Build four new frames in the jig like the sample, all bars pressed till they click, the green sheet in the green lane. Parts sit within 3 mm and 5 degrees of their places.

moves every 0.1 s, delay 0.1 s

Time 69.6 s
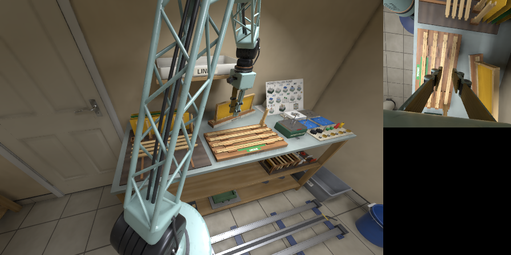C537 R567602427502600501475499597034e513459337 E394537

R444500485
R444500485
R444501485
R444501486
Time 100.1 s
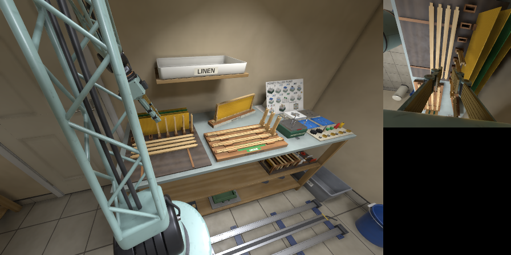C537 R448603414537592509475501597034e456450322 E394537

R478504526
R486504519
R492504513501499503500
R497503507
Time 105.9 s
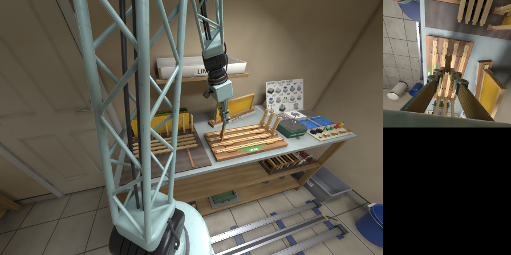C537 R555604407531595509474500597021e494448316 E394537

R560500504
R560500504
R560500504
R560499504
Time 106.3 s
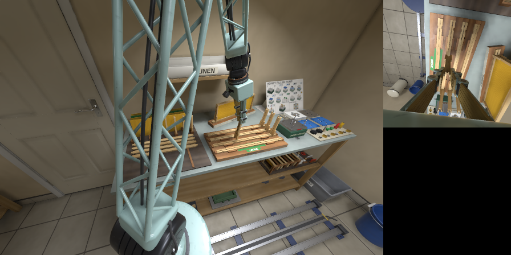C537 R578604409531595508474500597021e504451322 E394537

R561500504
R560500503
R560500503
R560500503
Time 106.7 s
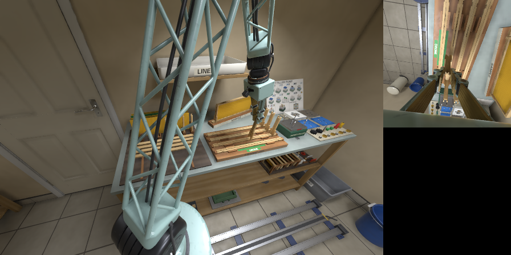C537 R602604410531595508474500597021e517456327 E394537

R561500504
R560500504
R557500503
R552501503
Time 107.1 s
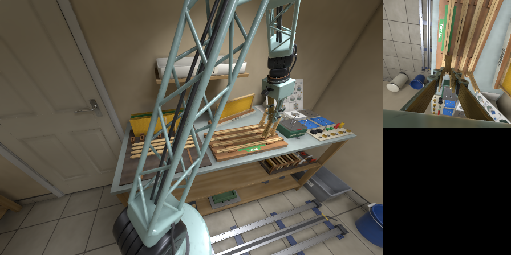C537 R626603412531595508474500597021e531462332 E394537

R543502502
R533504502
R523504502
R515505502
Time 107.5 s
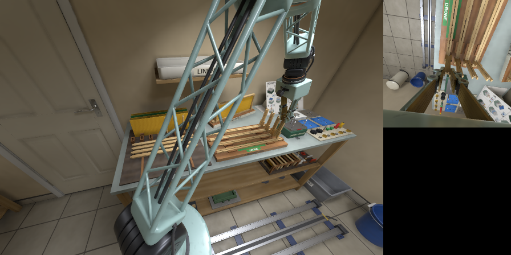C537 R644604412531595508474500597021e541468335 E394537

R507503501
hold
hold
hold
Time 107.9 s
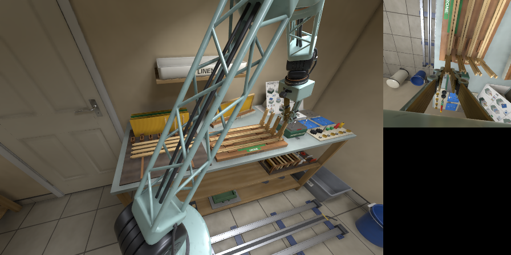C537 R648605413533594508474500597021e543469336 E394537

hold
hold
R500506499
R500511499501501500500
R500513499
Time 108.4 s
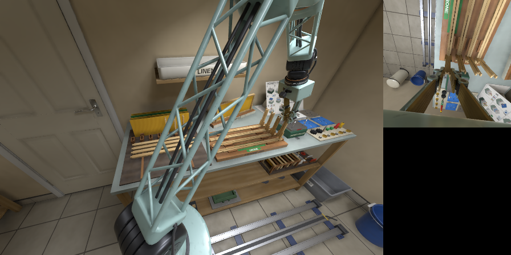C537 R648606413533594508474500597021e544469336 E394537

R500510499
R500508500
R501508501
R500507500
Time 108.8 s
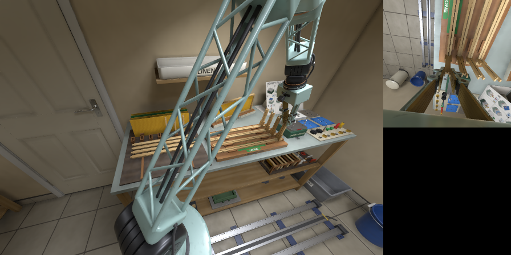C537 R648611412533594509475499597021e545470337 E394537

R500507500
R501510500
R502512500
R501513500
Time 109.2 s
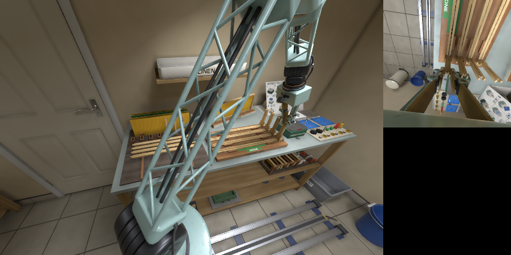C537 R648611413534594509475499597021e545471338 E394537

R501512500
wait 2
R501506500
R500501500500500501513
R500500500
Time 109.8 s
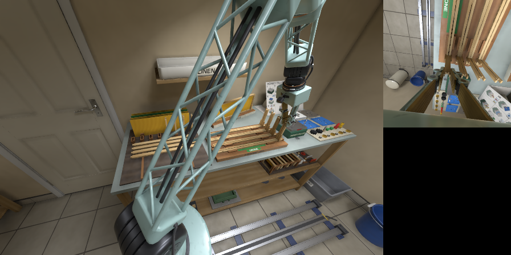C537 R648611413534594509475499597021e545470337 E394537

hold
hold
hold
hold
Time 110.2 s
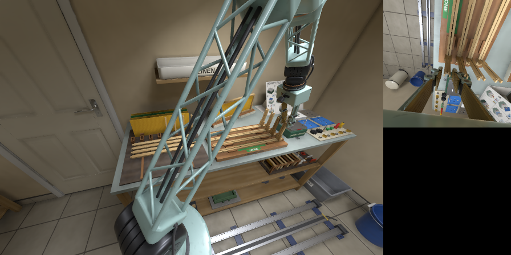C537 R648612413533594509475499597034e545471337 E394537

R496489499
R492479498
R488473498
R485479499500502501490
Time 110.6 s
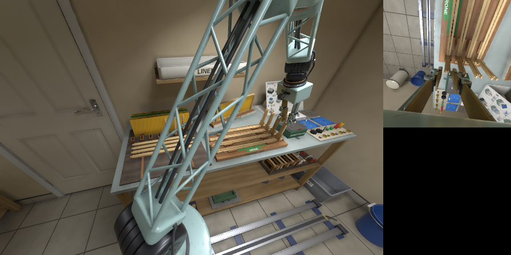C537 R646606412533594510475499597034e543469336 E394537

R473485499501505504500
R460491501503508506500
R450497501504511508500
R445501502505512510500
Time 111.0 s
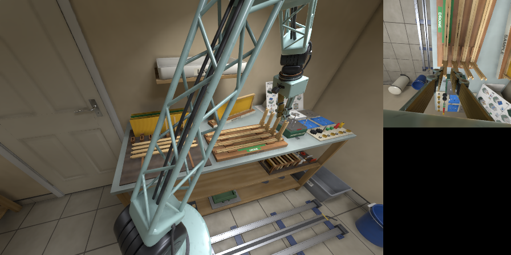C537 R633600412529595510483495598024e535464332 E394537

R443503502505513511500
R442503502505513511500
R442503502505513511500
R442502502505513512500
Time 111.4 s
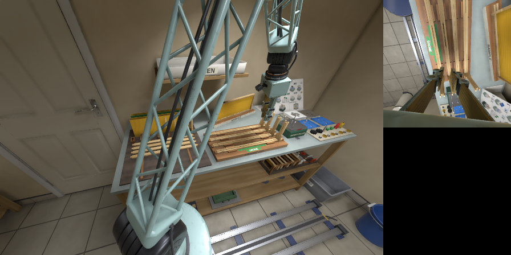C537 R613601413521597512500487599024e526459328 E394537

R442502502506513512500
R442502503506513512500
R442502502506512512500
R442503503505512512500
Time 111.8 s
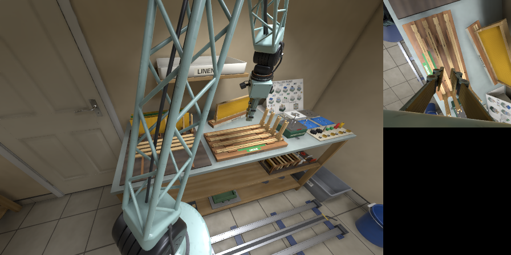C537 R589602413511598518521480596024e516454323 E394537

R442503502505513512500
R442503503506513512500
R442503502506512512500
R442503502506512512500
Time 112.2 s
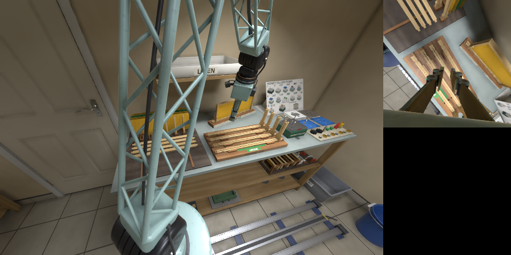C537 R562603414500597525544477587024e507451317 E394537

R442502502505513512500
R442502502506513512500
R442502502506512512500
R443502502506512512500
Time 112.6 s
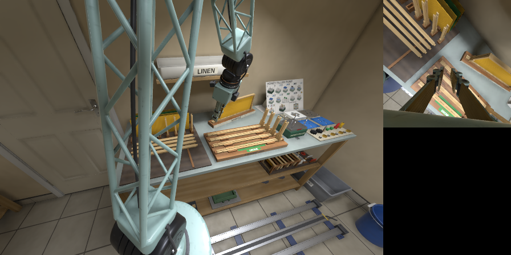C537 R541604415494594532560478577024e499448311 E394537

R443502502506512511500
R442504502506512511500
R442504502506513512500
R443504503506513512500
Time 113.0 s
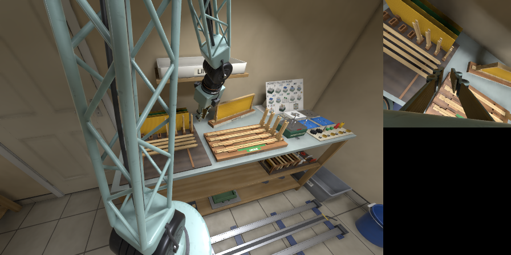C537 R514605416488590543577481560024e491446305 E394537

R446502503506511511500
R449501502505510510500
R454500502505509510500
R458498502504508509500
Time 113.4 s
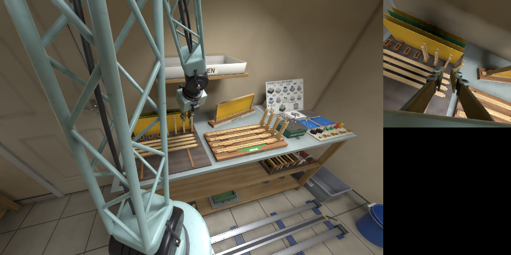C537 R493606417486584552589488544024e485444301 E394537

R461498502504507508500
R463498502503506507500
R466499502503505506500
R467498502503504506500
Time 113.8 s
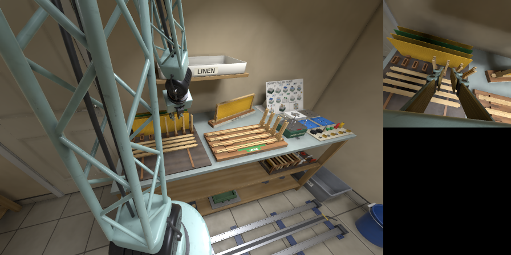C537 R478606418485581557594493535024e480444298 E394537

R469499503503504505500
R472499503503504505500
R478502504502503504500
R485504504501501503500
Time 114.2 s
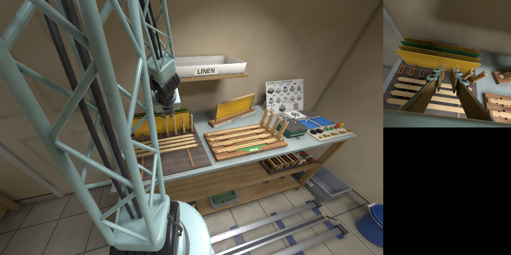C537 R465605419485578561596498526024e477444297 E394537

R492504503501500502500
hold
hold
hold
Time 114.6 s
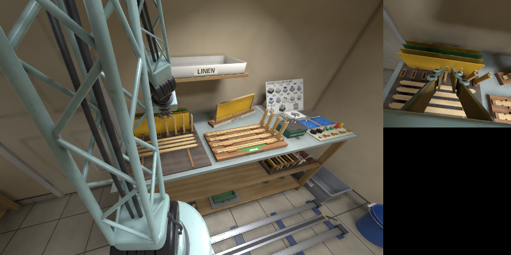C537 R462606420484577562597500526024e477444300 E394537

hold
hold
R499510506
R497521513
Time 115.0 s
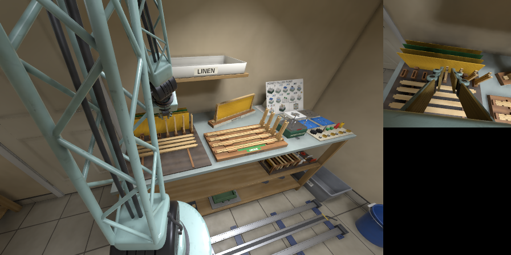C537 R462606420483576562597500526024e477444300 E394537

R496528519
R496526516
R496519513
R497514509
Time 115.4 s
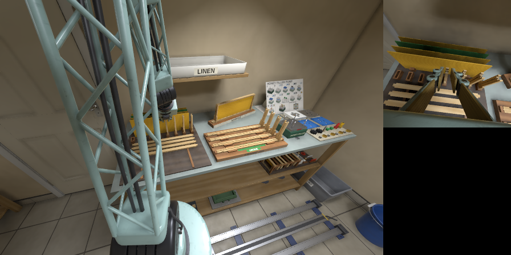C537 R460615426483577562597500526024e476447316 E394537

R499506503
hold
hold
R500499500500500500476
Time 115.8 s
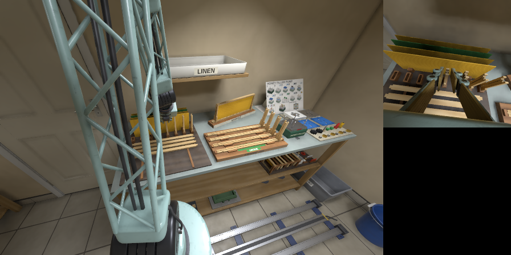C537 R460619428483577562597500526024e475449322 E394537

hold
hold
hold
hold
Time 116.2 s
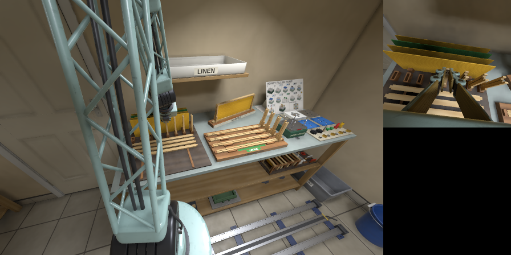C537 R460619428483577562597500526009e475449322 E394537

hold
R500498500
R500490500
R500484500
R501487500
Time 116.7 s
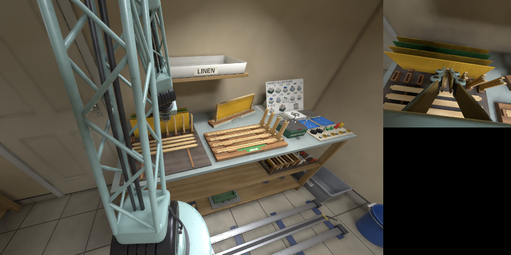C537 R459616428483577562597500526009e476448320 E394537

R501495501
hold
hold
R500490499
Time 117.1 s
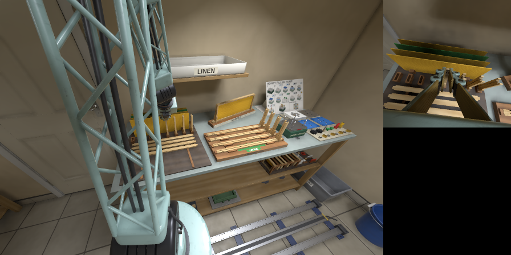C537 R460614428483577562597500526009e476447316 E394537

R502481498
R508479491
R517486487
R530490481
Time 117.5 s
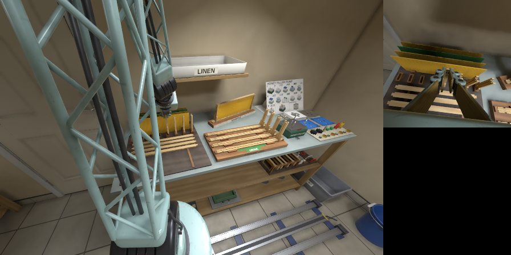C537 R462608426483577562597500526009e476446308 E394537

R541492479
R547493484
R548493491
R550495498
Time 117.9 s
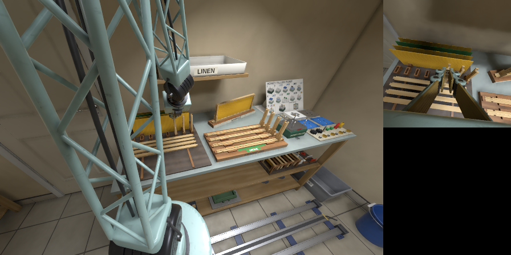C537 R476605419481576563596501527009e481444299 E394537

R552496502
R555498506
R557500508
R558501510
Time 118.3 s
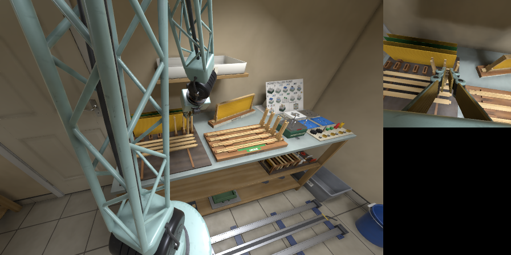C537 R500603419481576562596501527009e487444300 E394537

R559501510
R558501510
R554502509
R548503509
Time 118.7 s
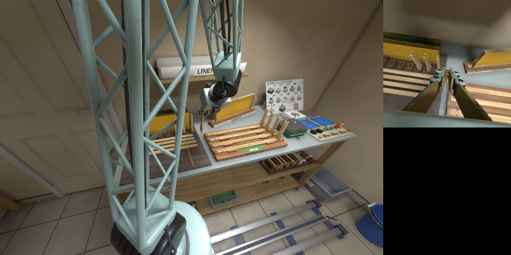C537 R521604422481577561596502527009e497447308 E394537

R538505508
R528506506
R517507504
R509506503
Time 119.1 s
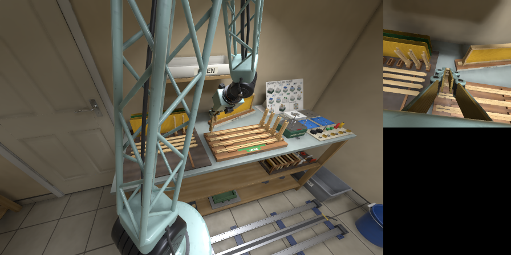C537 R538606425482577562596501527009e506449313 E394537

R503504502
hold
hold
hold
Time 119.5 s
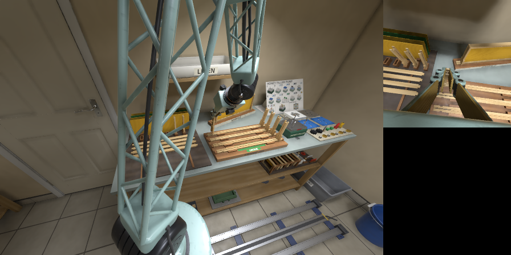C537 R539607425483577562597500526009e508450315 E394537

hold
R500505500
R500510500
R500512500
R500510500
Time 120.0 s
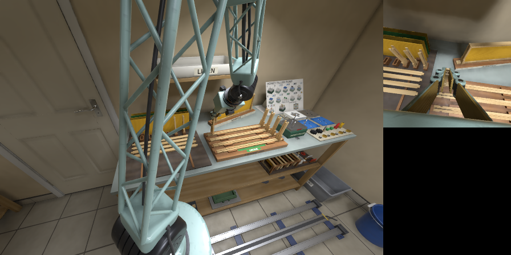C537 R539609425483577562597500526009e509451316 E394537

R500508500
R500508500
R500507500
R500506501
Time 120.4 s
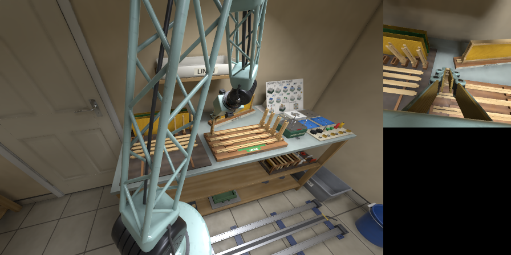C537 R539613425483577562597500526009e511452319 E394537

R499508502
R499510503
hold
hold
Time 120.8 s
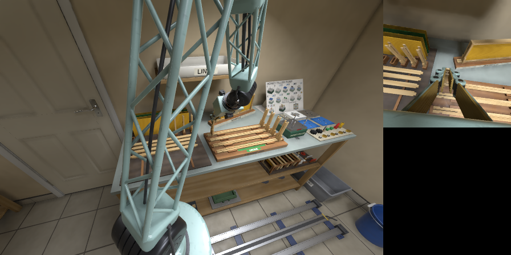C537 R539614426484576563597500526009e512452320 E394537

R499505501
R499501499499500500515
hold
hold
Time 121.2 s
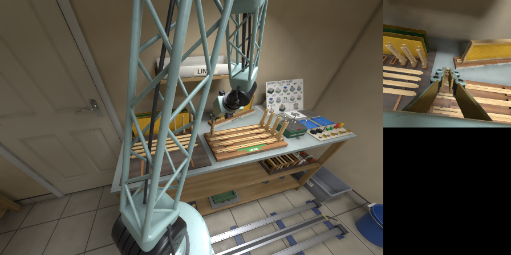C537 R539613426483576563597500526009e511452320 E394537

R500500500
hold
hold
hold
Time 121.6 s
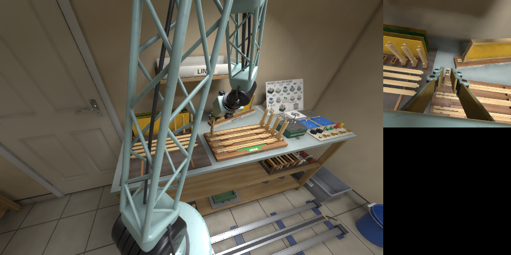C537 R539614425483577562597500526024e511452320 E394537

hold
R502491493
R504482486
R505474479
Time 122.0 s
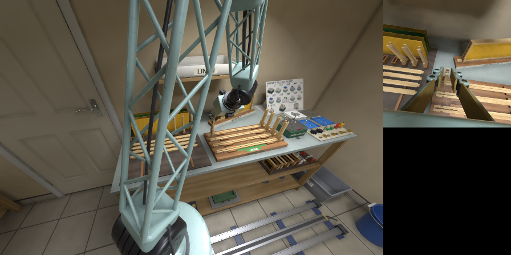C537 R539611424483577562597500526024e511452318 E394537

R504474479
R497477481
R488483487
R472490494
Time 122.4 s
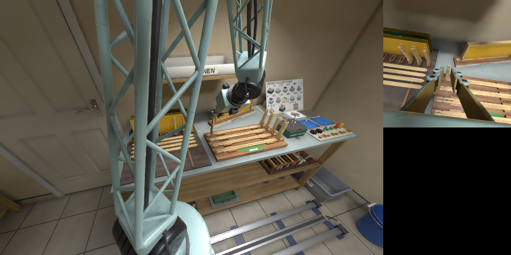C537 R540601416484576562597500526024e504447306 E394537

R457494498
R447497502
R444500505
R444502506
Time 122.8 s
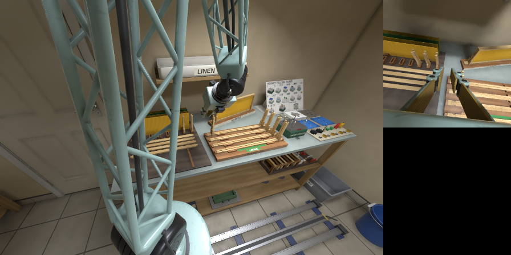C537 R522599415484577562597499525024e493445299 E394537

R445504507
R446504508
R447505509
R450506508
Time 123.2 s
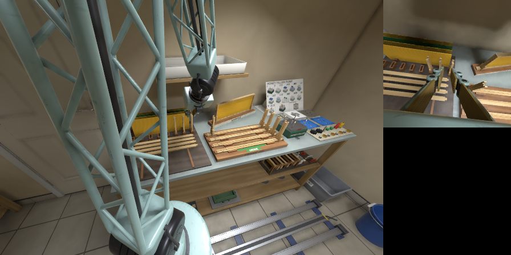C537 R502600418485577562597499525024e485444296 E394537

R453507508
R460507509
R468507508
R478508507
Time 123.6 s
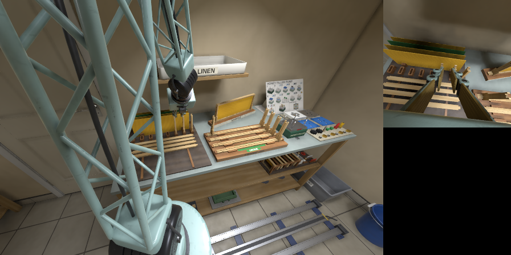C537 R481603421485577562597499525024e481444298 E394537

R487509506
R495507505
hold
hold
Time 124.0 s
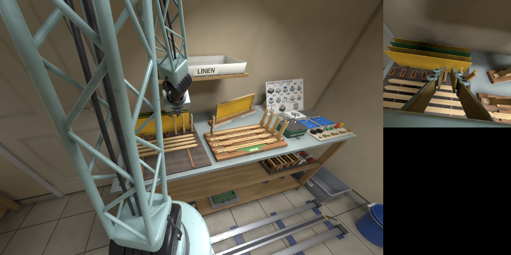C537 R476606423484577562597500525024e481445303 E394537

hold
hold
R498510507
R497520513
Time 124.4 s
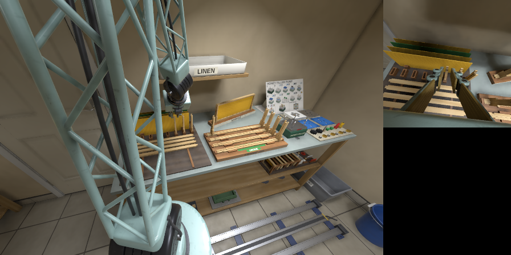C537 R476606424483577562597500526024e481445303 E394537

R496528519
R496525516
R496520513
R498513509
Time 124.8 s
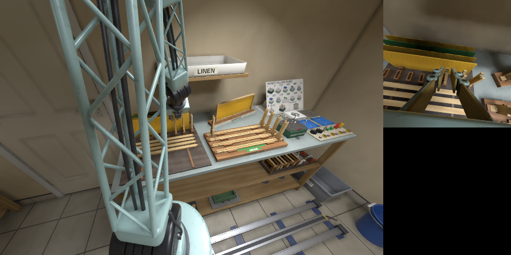C537 R475615430483577562597500526024e482448319 E394537

R499505504
hold
hold
R500500500500500500476
